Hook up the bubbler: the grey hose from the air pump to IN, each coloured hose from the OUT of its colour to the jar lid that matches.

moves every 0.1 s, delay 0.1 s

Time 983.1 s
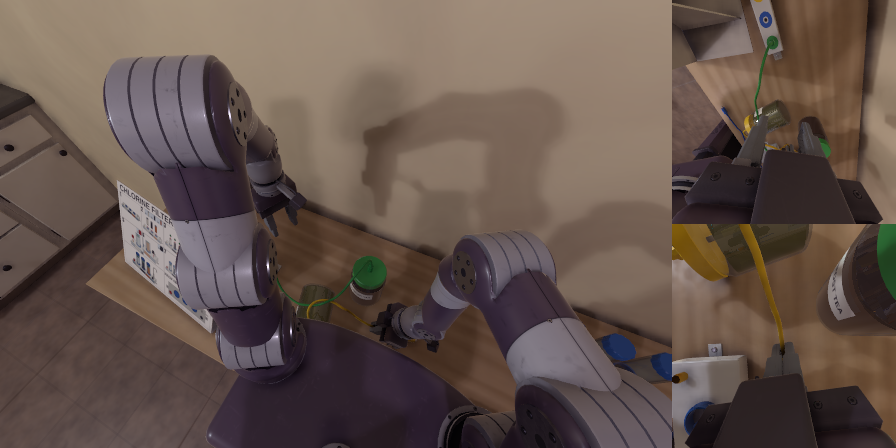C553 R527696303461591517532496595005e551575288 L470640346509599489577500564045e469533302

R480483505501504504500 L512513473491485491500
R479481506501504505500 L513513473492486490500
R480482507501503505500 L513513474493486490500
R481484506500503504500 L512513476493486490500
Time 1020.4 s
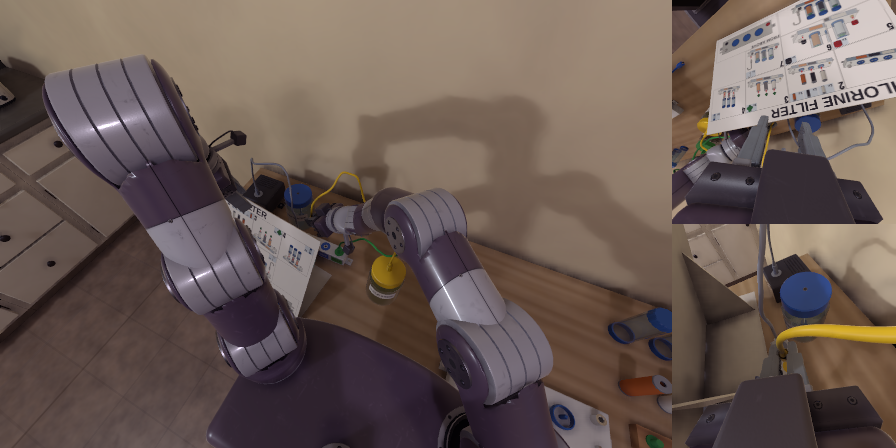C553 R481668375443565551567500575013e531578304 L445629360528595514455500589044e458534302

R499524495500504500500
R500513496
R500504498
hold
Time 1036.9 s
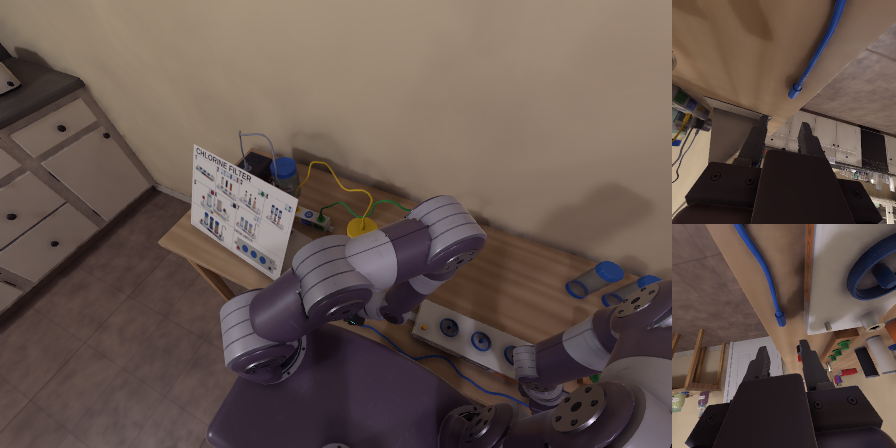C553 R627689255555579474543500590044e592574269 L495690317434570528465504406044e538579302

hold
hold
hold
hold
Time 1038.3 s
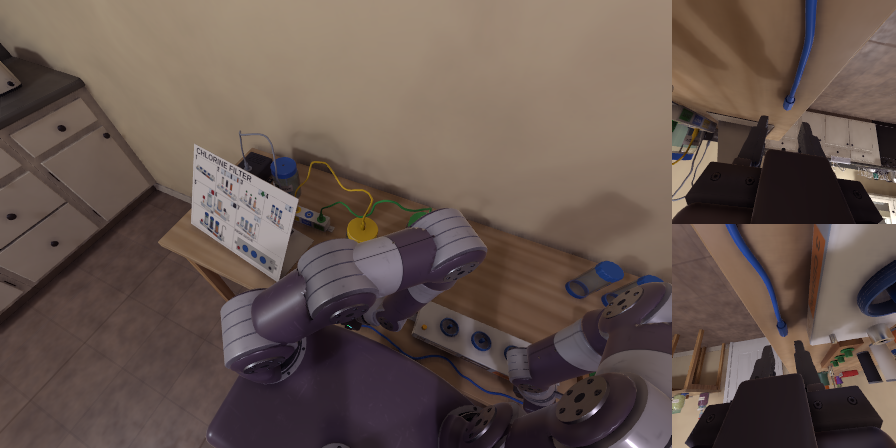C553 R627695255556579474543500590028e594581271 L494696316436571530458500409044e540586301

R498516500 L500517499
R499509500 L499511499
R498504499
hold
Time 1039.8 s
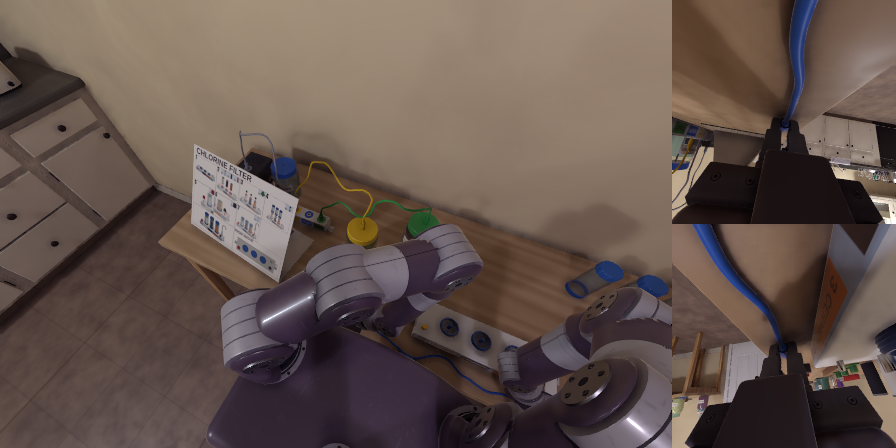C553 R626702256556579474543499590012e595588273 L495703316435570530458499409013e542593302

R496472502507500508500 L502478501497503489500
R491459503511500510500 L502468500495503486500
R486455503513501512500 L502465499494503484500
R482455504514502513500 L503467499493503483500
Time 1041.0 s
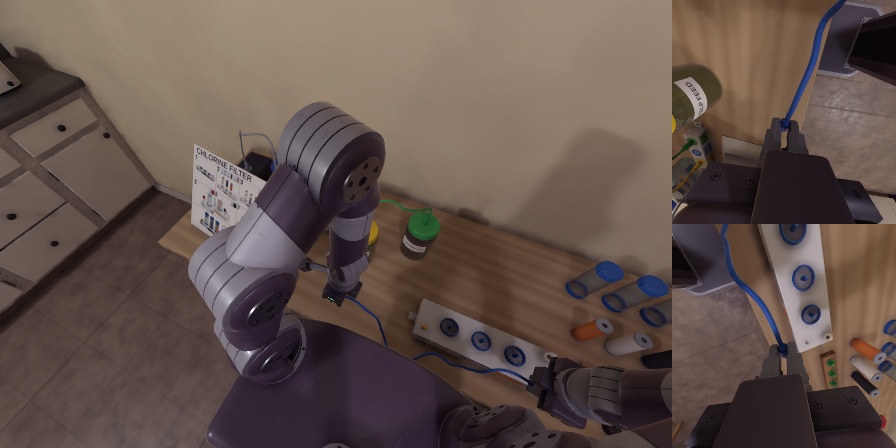C553 R603662266512598517553479582012e572542246 L502672318495600509454505412013e498545306

R464473530513499514500 L508472511493498483500
R463473532513498515500 L508470513493497483500e471485495
R463472535512497515500 L508468515494498482500e472489488
R463472538511497516500 L507465517494499483500e476492486
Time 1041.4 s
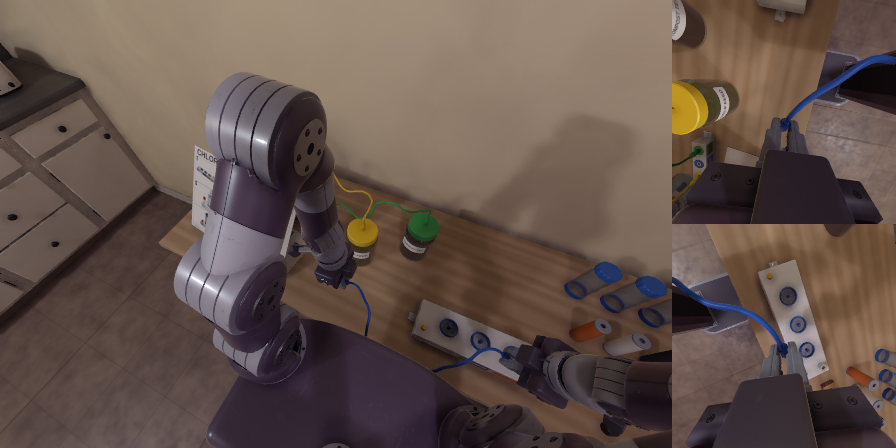C553 R588652278493594534557476579012e565536243 L506661322521598499459508409013e484538304

R465472540510498516500 L507462519495500483500e481495486
R468472541508498516500 L507460521495502484500e486497490
R470472542507499516500 L508458523495504485500
R473473544506501516500 L509457526495507486500
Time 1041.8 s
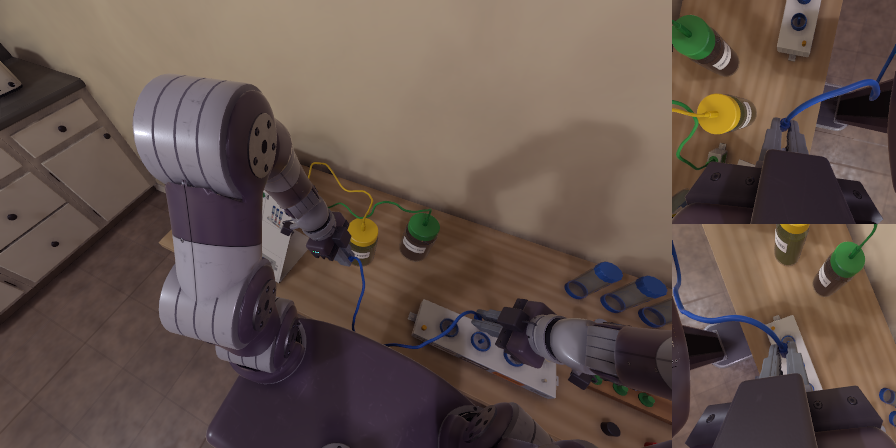C553 R573641295472585545559478578012e562534244 L509645330545589492461511409013e475535298

R475473545505502516500 L509457528494510486500
R478474543504503514500 L509458528493513488500
R481476541503504513500 L509460528493514490500
R485478537503504513500 L510464527493516493500
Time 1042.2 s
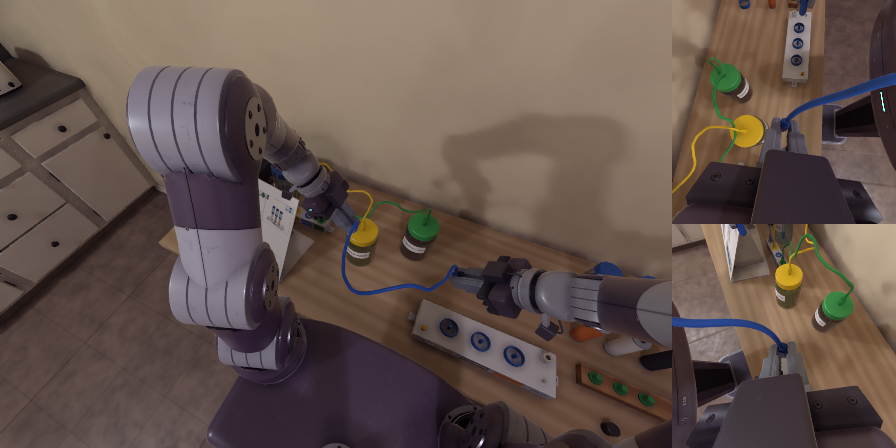C553 R563630313456574550565487575012e563534248 L512626342559578477451512414013e473535303

R488480534503505512500 L511468527493516495500
R490484530503506510500 L512473528493514499500
R492487525503505509500 L512478527494511502500
R495490519503504507500 L512485523495507503500
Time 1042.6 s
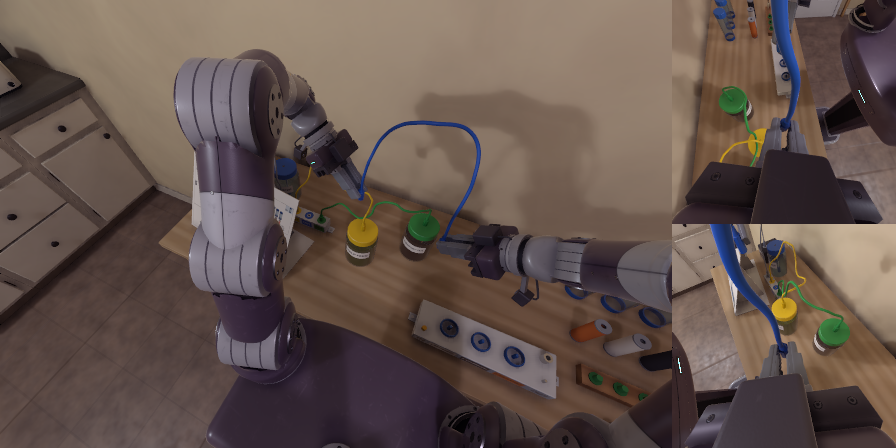C553 R557622328448565556571496570012e565534254 L515612353556571457433507426013e475540317

R497493513502504505500 L511491518496503502500
R498495506 L508496509
R499497500501501501500 L504498502500500500500
hold
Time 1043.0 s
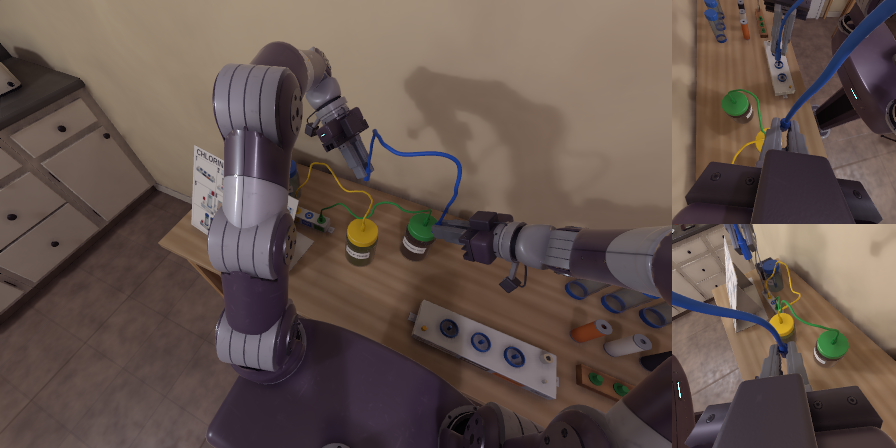C553 R555619334447560560575500567012e565535256 L518608361550570449428500430013e478546325

hold
R500500499
hold
L502500500
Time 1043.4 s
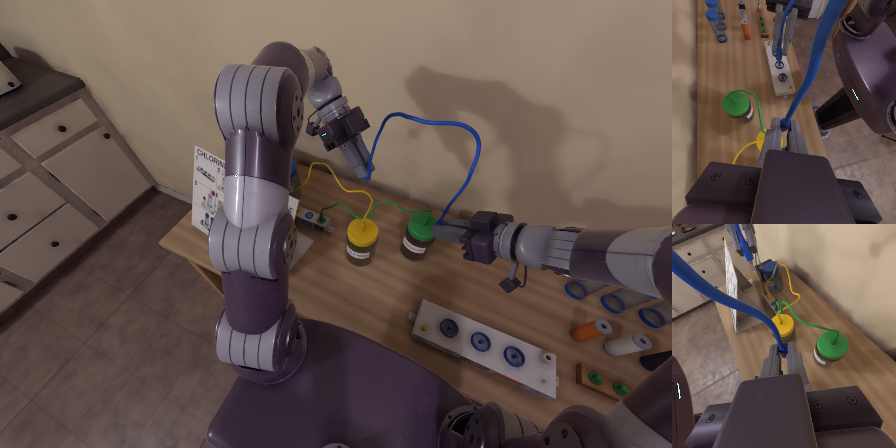C553 R556619335447559561575500566012e565535257 L519607362550570449428501430013e479546326

L502500499
hold
hold
hold
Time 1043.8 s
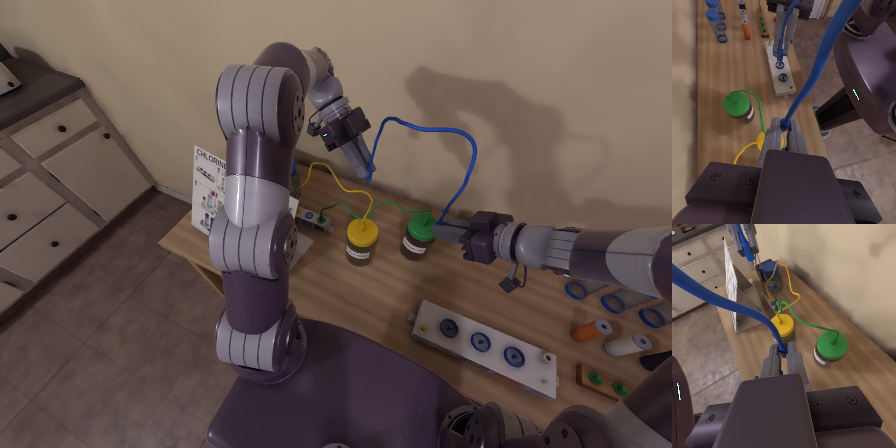C553 R556619335447559561575500566012e565535257 L519608362550570449428501430013e479546326

L500499499
hold
B500502500
B502508498
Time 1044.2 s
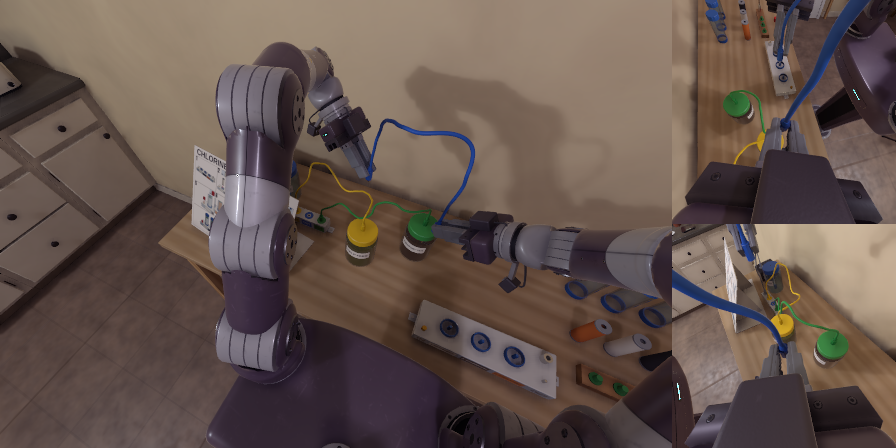C553 R556619335447559561575500566012e565535257 L519608362550570449428501430013e479546326

B504517496
B506526495
B508534494
B511542492
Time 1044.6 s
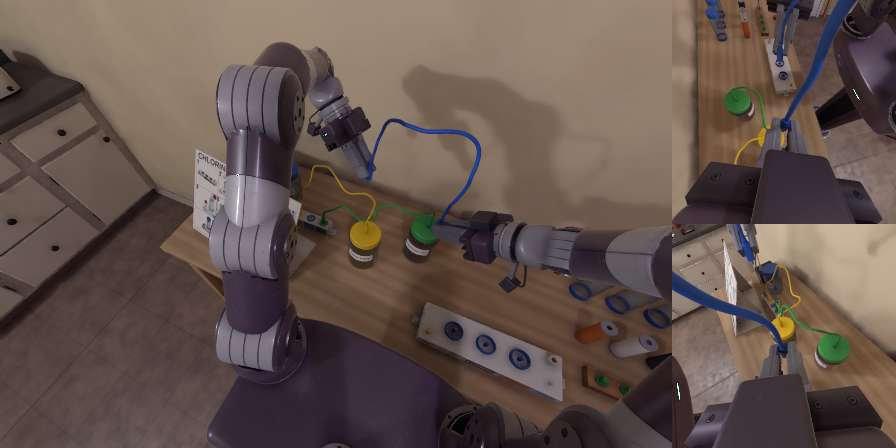C553 R555619335446559561575500566012e564535258 L519608362549571450428500430013e477546327

B512549490
B514555489
B515560489
R498499500 B516564488
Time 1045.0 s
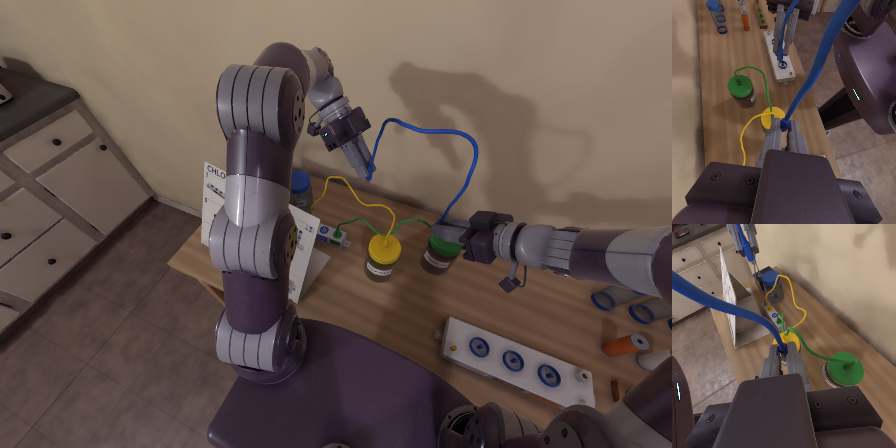C553 R555619335446559561575500566012e565535257 L519608362550571449428500430013e478546327

B516566487
B517568487
B517568487
B517568487
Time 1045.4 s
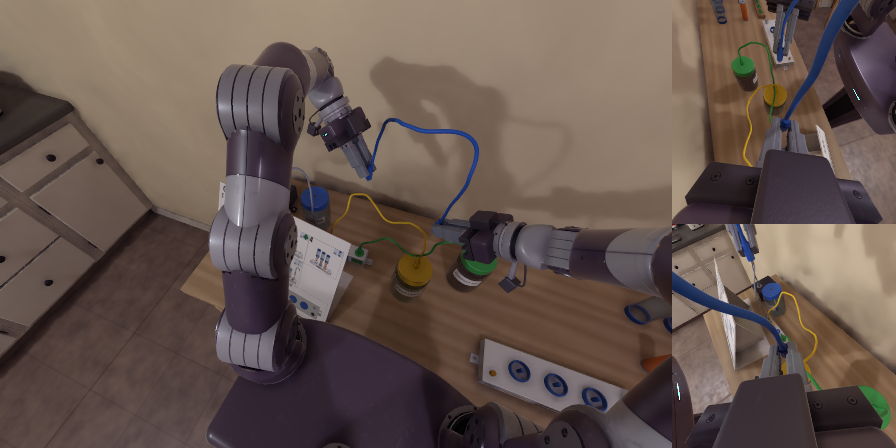C553 R556619335447559561575500566012e566535257 L519608362550570449428501430013e479546326

B516565487
B515562488
B514557489
B513552490
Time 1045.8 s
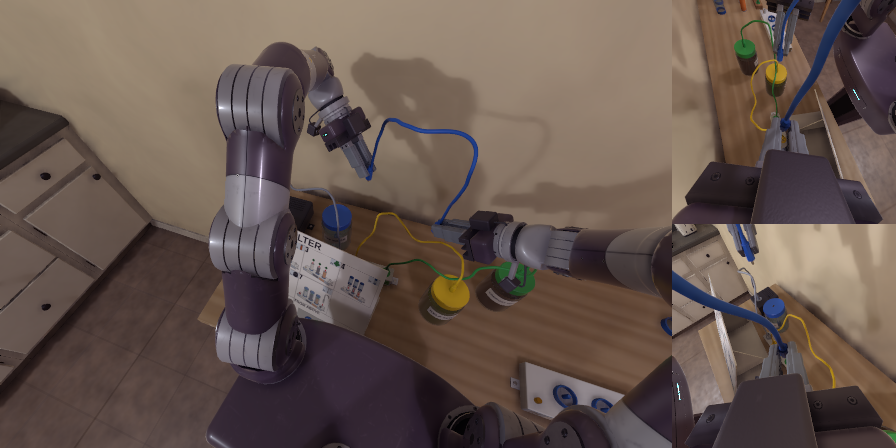C553 R556619334447559561575500566012e566535256 L519608362550570449428501430013e480546326

B511546491
B509538492
B508530494
B506522496
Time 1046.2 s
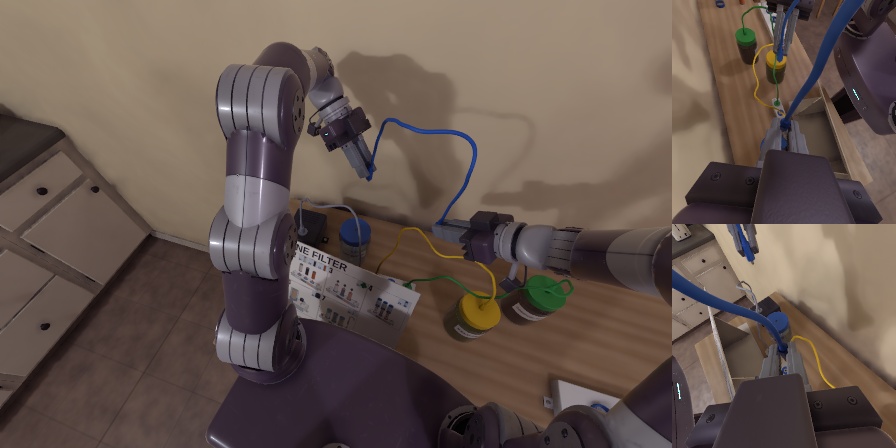C554 R556619334447559560575500566012e566535256 L520608361550570449428501430013e480546325

B503513498
hold
hold
hold
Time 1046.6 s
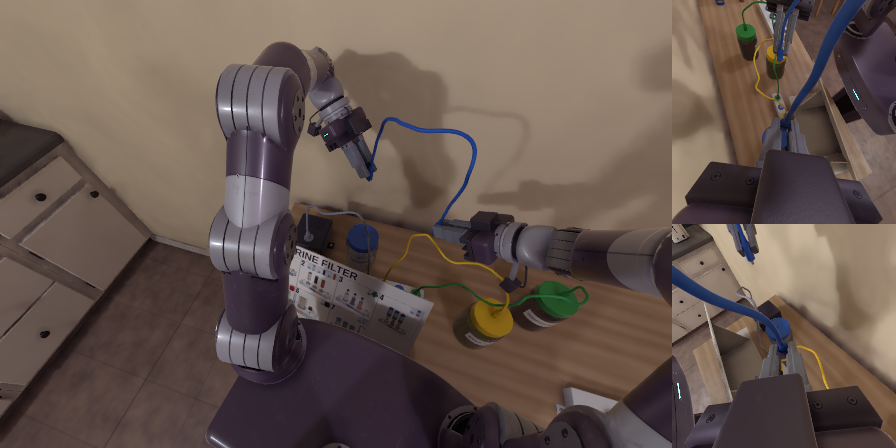C554 R556619334447559560575500566012e566535256 L520608361550570449428501430013e480546325

hold
hold
hold
hold
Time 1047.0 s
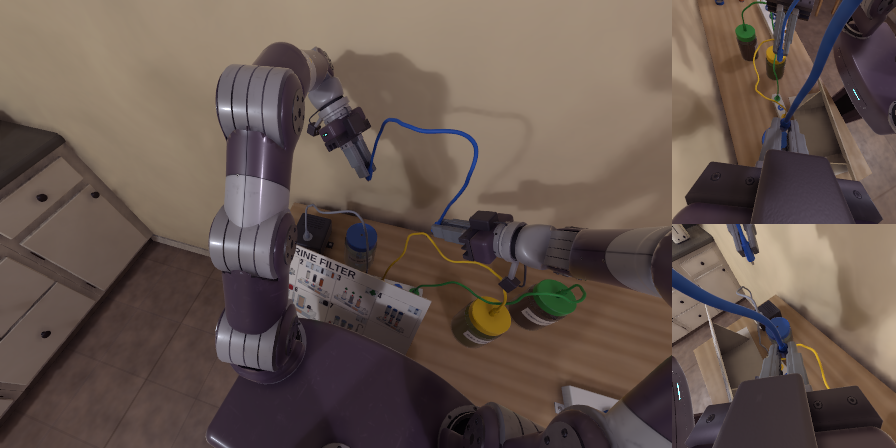C553 R555619335447559561575500566012e565535257 L519608362550570449428500430013e479546326

hold
R501511496500501501500 L500508499
R501524494499503502500 L500518500501499500500
R500534493499504504500 L500526502501498500500
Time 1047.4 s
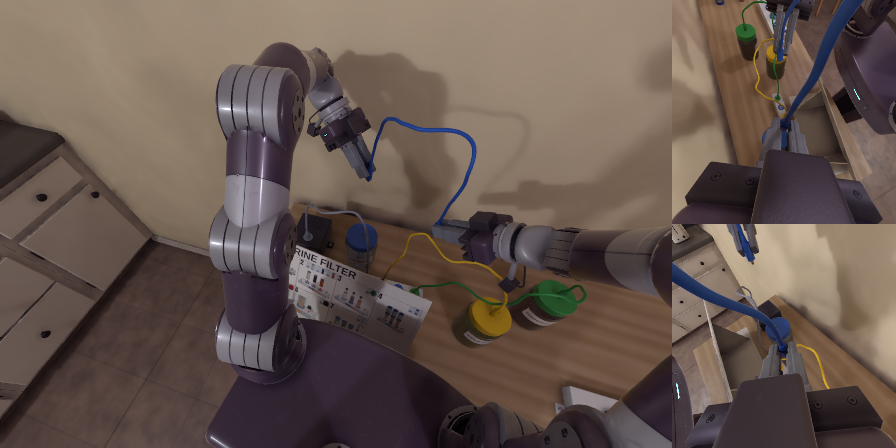C553 R556621334446559561575500566012e566536258 L519609362550571449428501430013e479546327

R500539491499505505500 L500529503500497500500
R500542490499505505500 L500531504
R500542489499505506500 L500531505500498500500
R499542490499505507500 L500530505
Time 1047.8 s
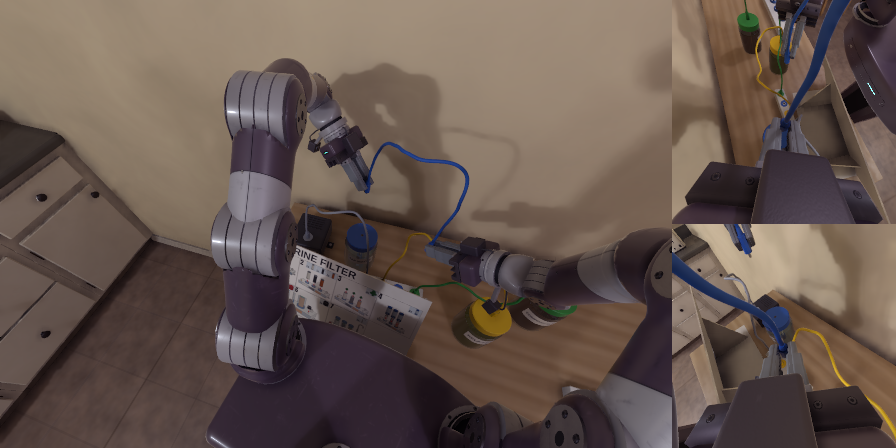C553 R556638331446556563579507561012e573543268 L519622363551570451430501428013e479550331

R498543491499505506500 L500530504
R496543493500505503500 L500531502
R494543495500506500500 L500532499500500500500
R491542499499506496500 L500531495500501500500
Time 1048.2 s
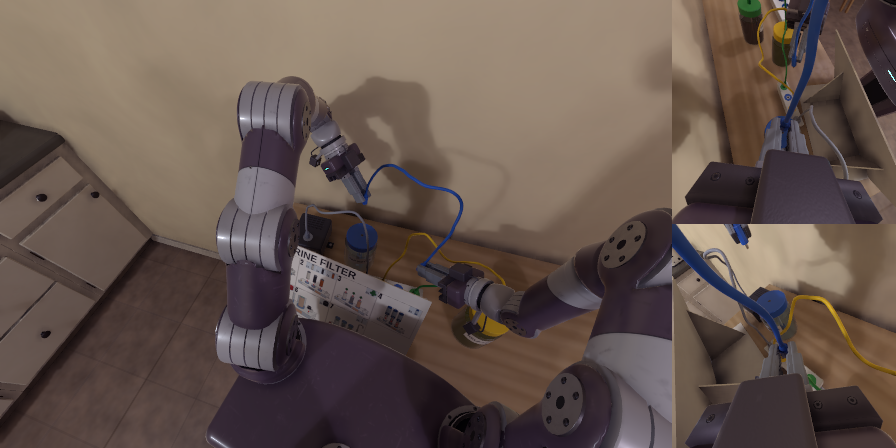C553 R555657328446552567582514555012e581559280 L519636365552570451431501427013e480556336

R489539502499507492500 L501529492500502500500
R489533503499507490500 L501525492501502501500
R490528503498506490500 L500521492501502501500
R492521502498504492500 L500516493
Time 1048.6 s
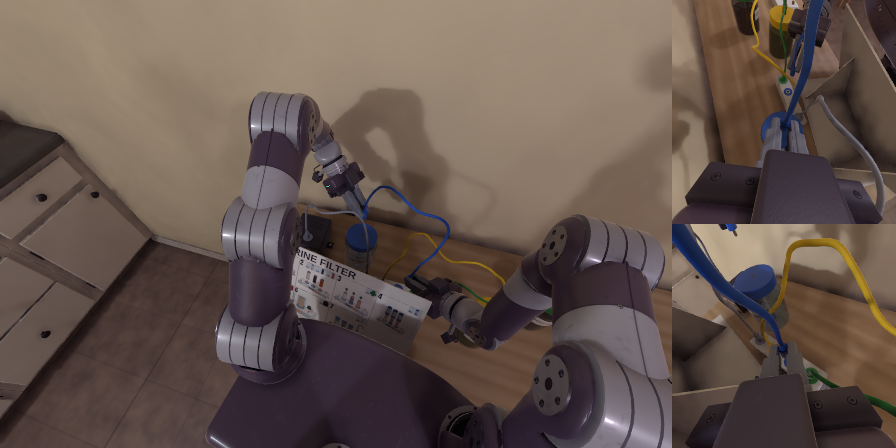C553 R550674329457556571588507547012e576573290 L520649363551570450430500429013e481562340

R494516501499503494500 L501512495500501500500
R497508501 L501506497
R499502500500501499500
hold
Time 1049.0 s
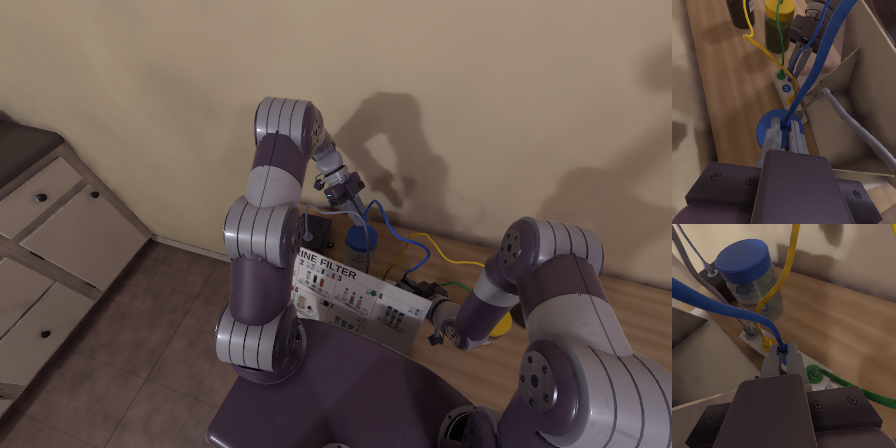C553 R548681330466561572590500543012e569578294 L520654361550570449428500430013e482565342

hold
hold
hold
L500499498
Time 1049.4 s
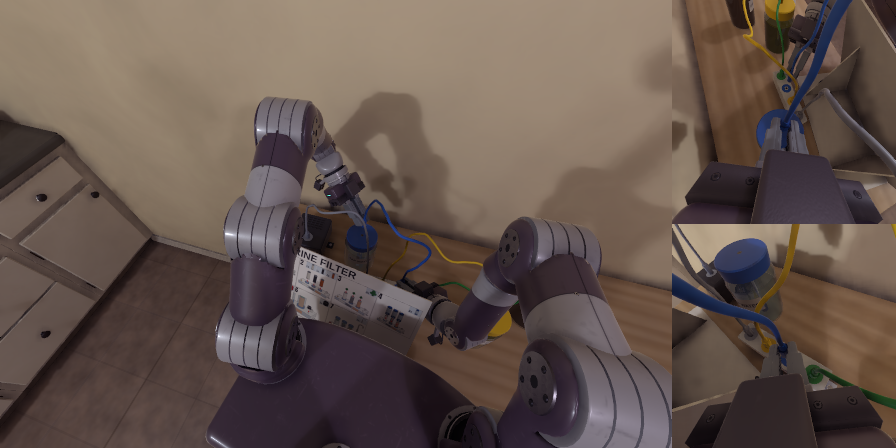C553 R548681330466561572591500543012e569578294 L520654361550571449428500430013e482565342

L500498498
R501499499
hold
hold
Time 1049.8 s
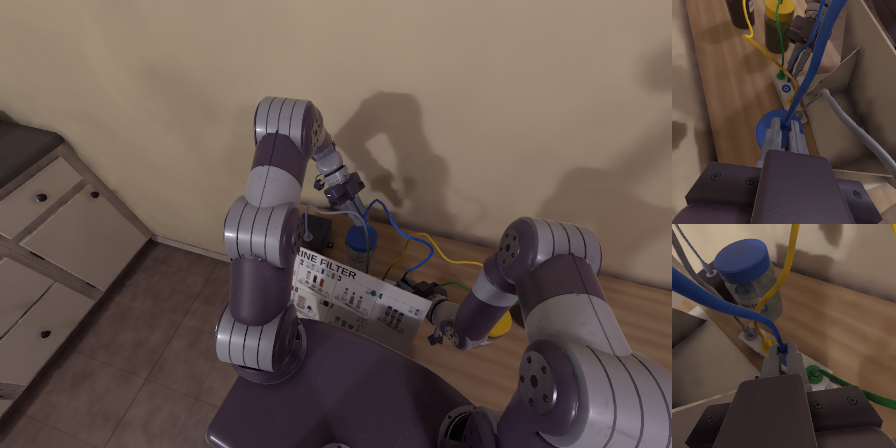C553 R548681330466561572590500543012e569578294 L520654361550571449428500430013e482564341

hold
hold
R500506500 L500509498
R500514501 L499519497
R500515501 L500520498
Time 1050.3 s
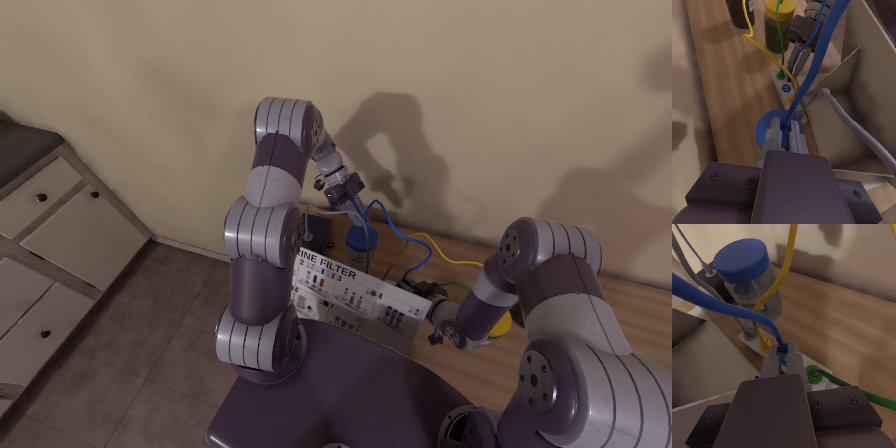C553 R548682331466561572590500543012e569579294 L520655361550570449428500430013e482565342

R500512499 L500514499
R500507498 L500507498
hold
hold
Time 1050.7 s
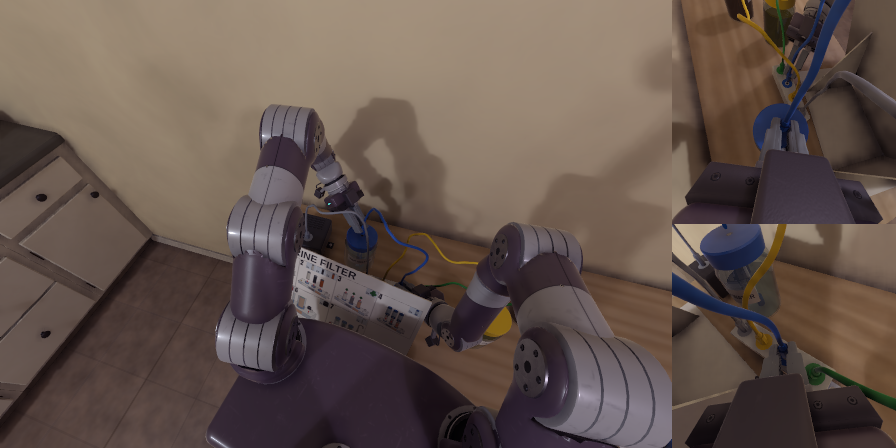C553 R548688331466561572590500543012e570584296 L520662360550570449428500430013e483569344

hold
R500501500 L500500499
R500503500 L500502500
R500506499499500499500 L500506499501500501500
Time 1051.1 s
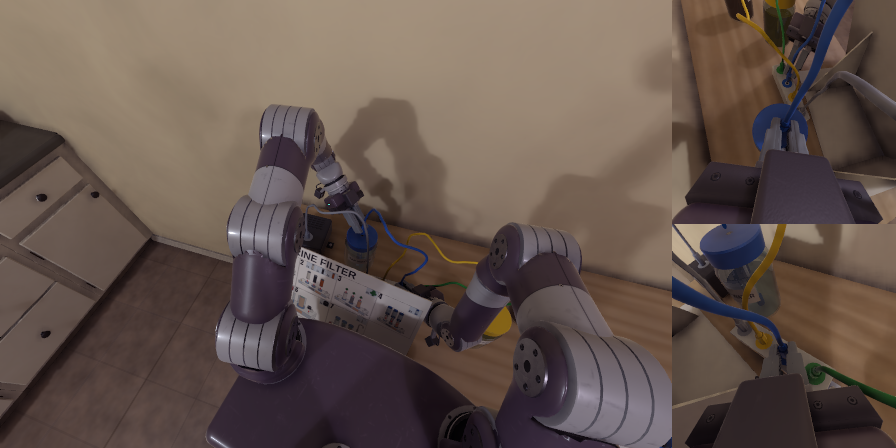C553 R548688331466561572590500543012e570585297 L520662361550571449428500430013e483569344

R500508498498500499500 L500508498
L500505498501500501500
R500503498
hold
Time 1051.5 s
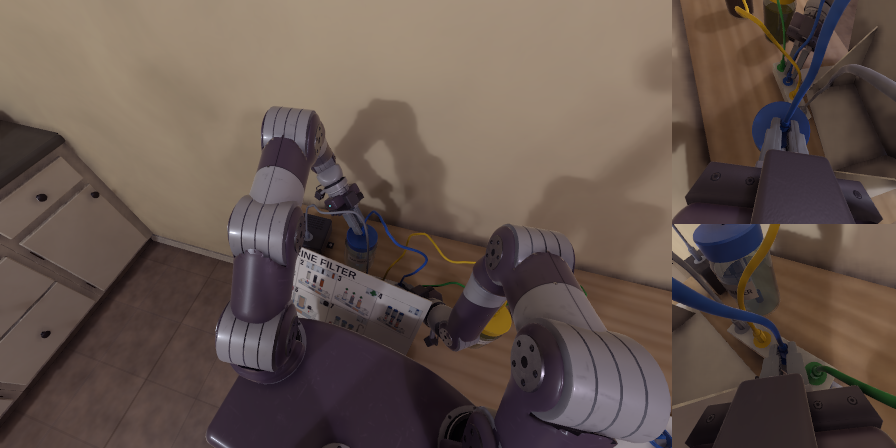C553 R548691331466562571590500543012e569587298 L520664361549571450429500430013e483570345

hold
hold
R500505498498500499500 L500506498
R500508498497500499500 L500509497502500502500
R500510497 L499511497502501503500
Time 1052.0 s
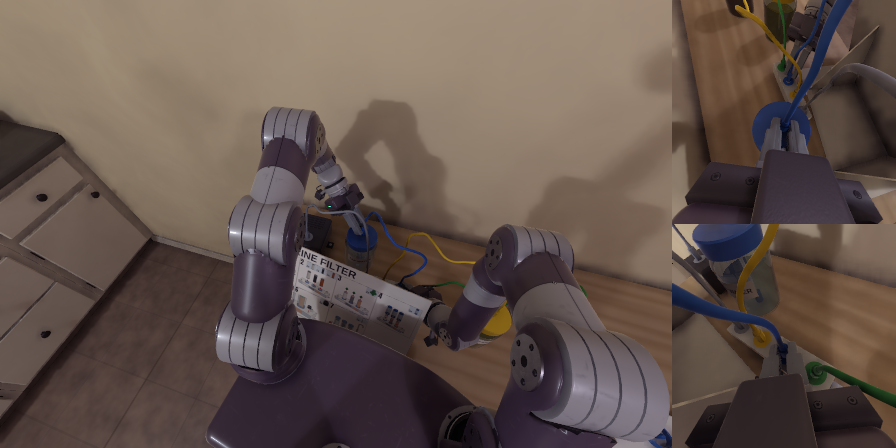C553 R548691332466562571590500543012e569587298 L520665361550571450429501430013e483571346

R500511496496500498500 L499512496502501503500
R500510497 L499513497
L498511497
L499510497
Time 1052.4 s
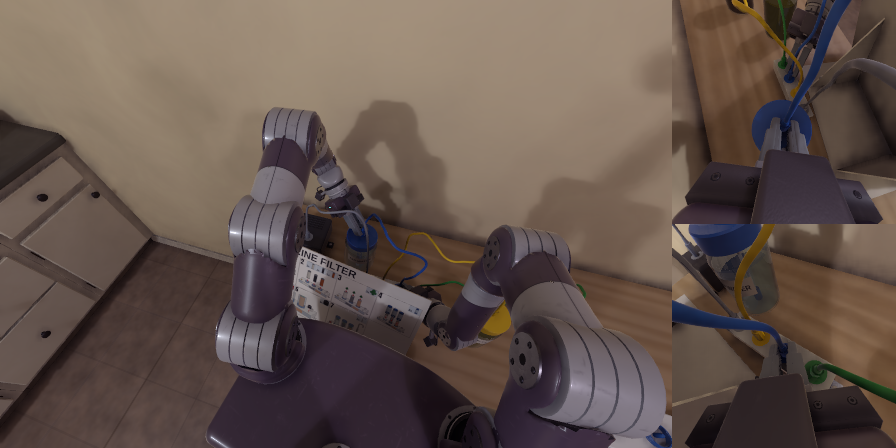C553 R548692332467562571590499543012e569588299 L520666362549573452428502430013e483571346

R499509498 L499509496
hold
R500508497 L499508497
R500505498498500500500 L499505498498500501500
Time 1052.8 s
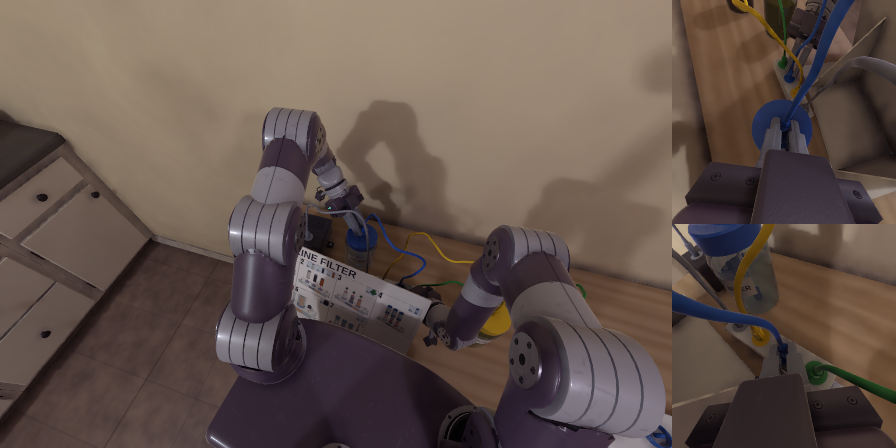C553 R548692332467562571590499543012e569588299 L520666362549573452429502430013e483571346

R500502499500500501500 L499501499497500500500
R500501499500500501500
hold
hold
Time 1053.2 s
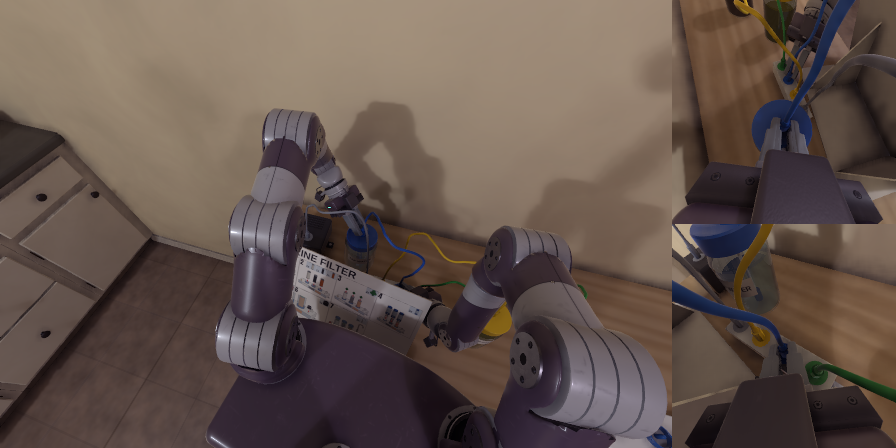C553 R548692331466561571590500543013e570588298 L520666361550571450429500430013e483572346

hold
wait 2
R500499499 L499499499499501500500
R500498499500500500500 L500497499
L500497499500500500500
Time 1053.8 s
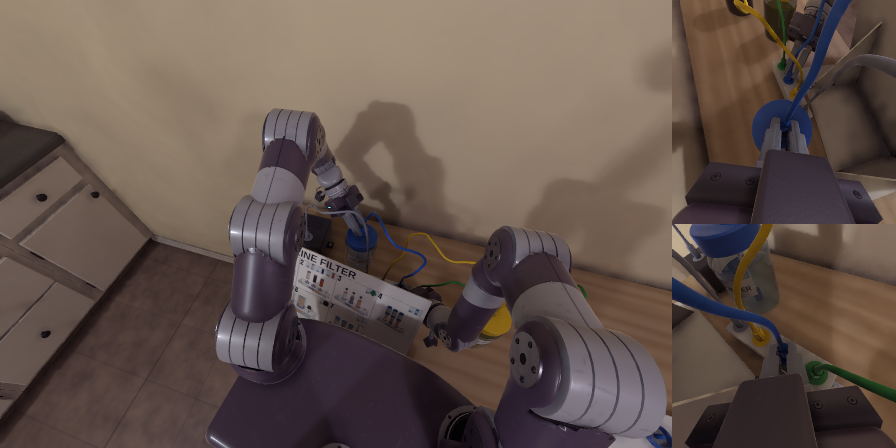C553 R548692331466562571590500543012e569588298 L520666361550571449428500430013e483572346

hold
hold
hold
R500498499501500500510 L499498499500500500513
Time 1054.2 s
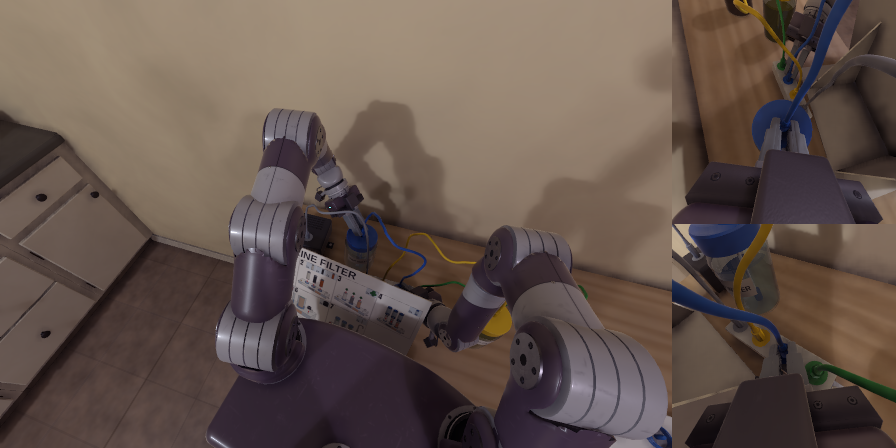C553 R548692331466562571590500543012e569588297 L520666360549571449428500430013e483572345

R500498498 L499497499
R501496493500500501500 L496494502501500501500
R503493488500499502500 L493491506502500502500
R506488482500497502500 L490485510504500503500
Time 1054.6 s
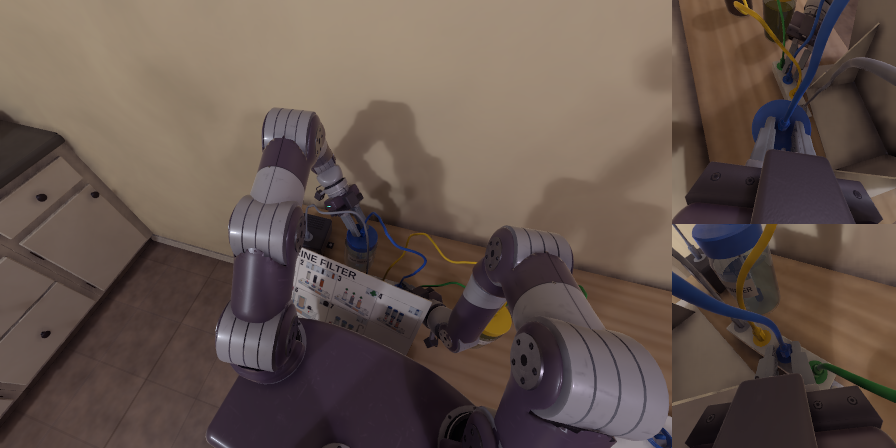C553 R548691330466561571590500543022e570587297 L519665361549571450428500430026e483571345

R507484477500496502500 L489481511505500504500
R507479475500493502500 L488478511505500504500
R507478477499491502500 L490477510504500503500
R505486486499493502500 L494485507502500502500
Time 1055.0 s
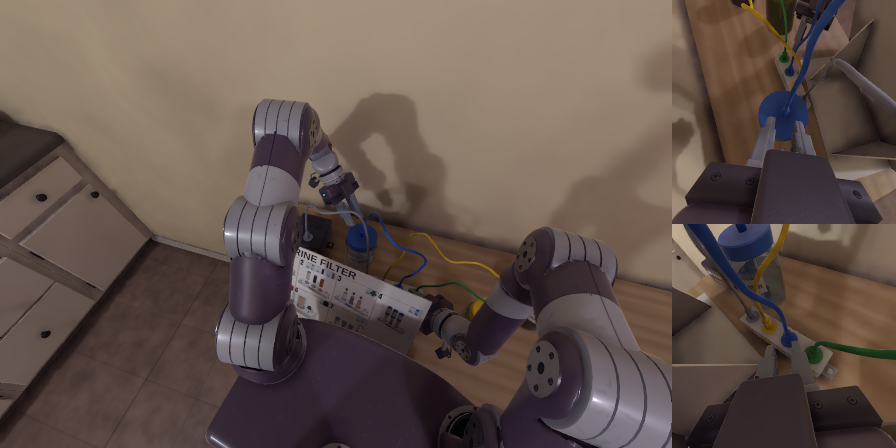C553 R551684322460561569587503549022e579582291 L515658366545577455428501430026e480565342

R502495495500497501500 L498495502
hold
hold
hold
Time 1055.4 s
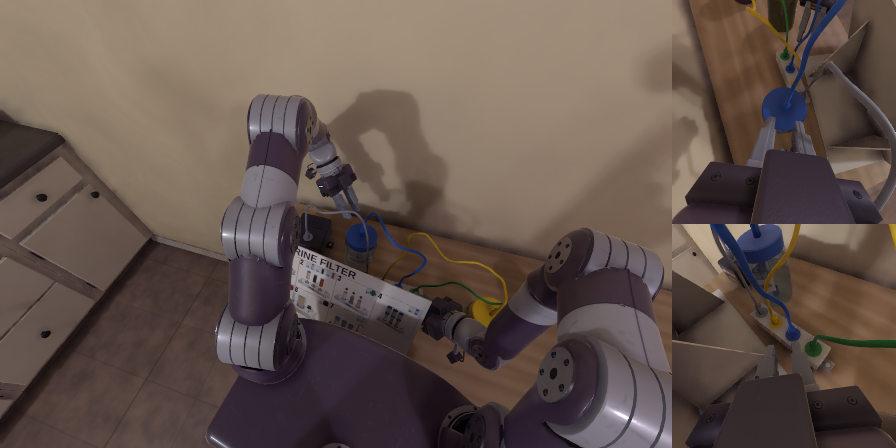C553 R552681318455561566584504554022e583578288 L513654369544578456428501430026e480563341

hold
L500499498
R500500498 L500499498
hold
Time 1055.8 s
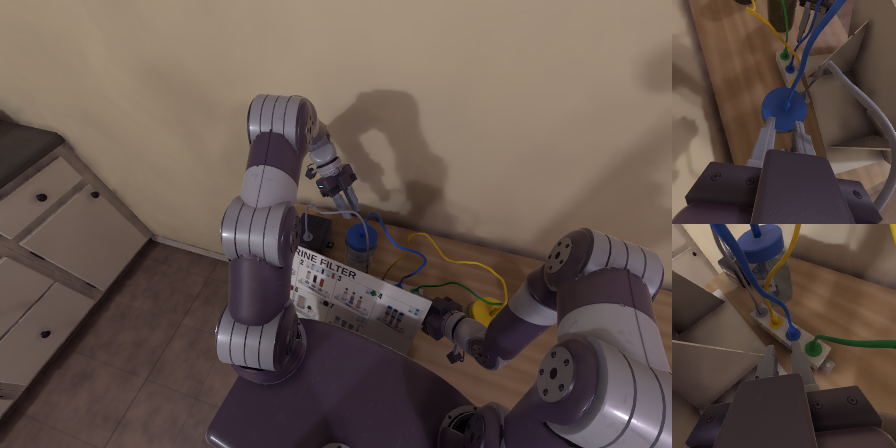C553 R552681318455561566584504554022e583578288 L513654368544578456428501430026e480563342

hold
hold
R504486497500493500500 L500489501501498500500
R509472494500487499500 L501477503502495500500
R515463491501487498500 L505467501501493498500
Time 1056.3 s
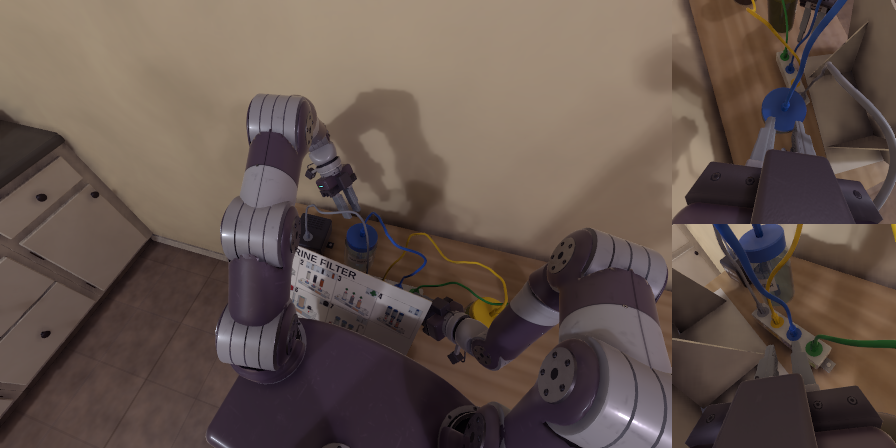C553 R553679317453561564582504557022e585576287 L513652368544579457429501430026e480562340

R518458490502490498500 L507463499499492497500
R518455489502493498500 L504461500498493497500
R516454488501496498500 L499461502499494497500
R511453487499497498500 L496461502499495497500
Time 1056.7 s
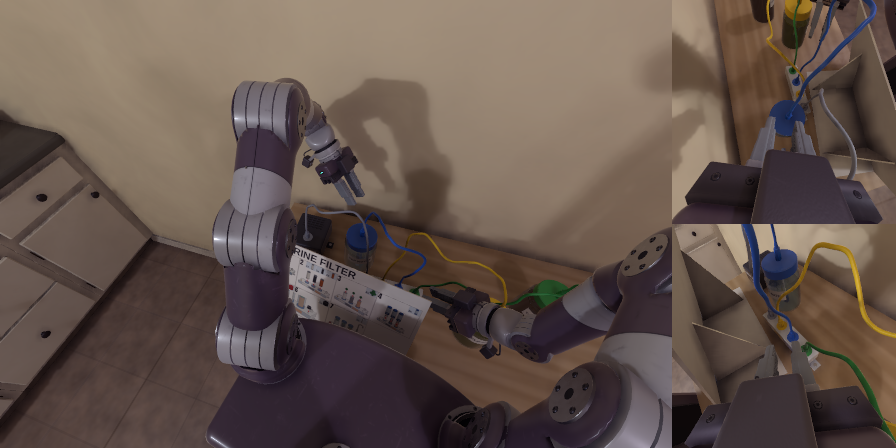C553 R560662314446561557573501568022e587558275 L515637370551577462437503422026e478554335

R507452487499498499538 L496461500499496498534
R504452488 L498461498499497498500
R503451489500499499500 L500461497499497499500
R504451491501500499500 L502462496499496499500
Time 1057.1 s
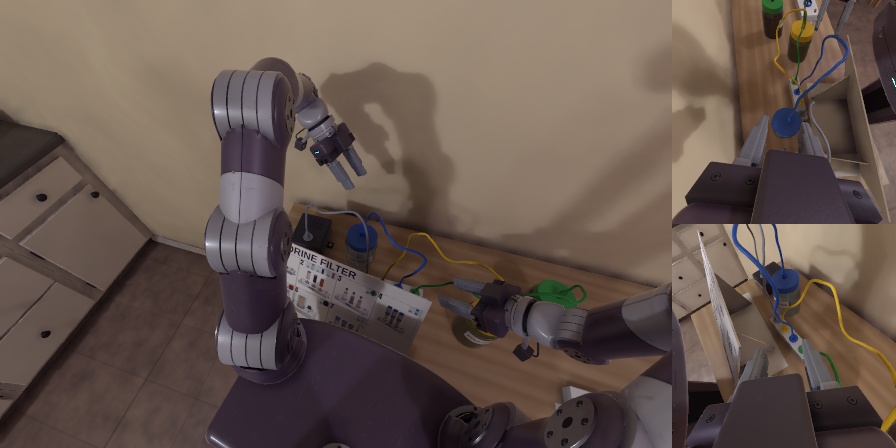C553 R564642308446563556572499570060e578541259 L514621370556575464442504418059e475548328

R504453492501501499500 L502463496500497499500
R503459494501502500500 L502468496500498499500
R503466496502502500500 L502474497500498500500
R502480497 L501486497
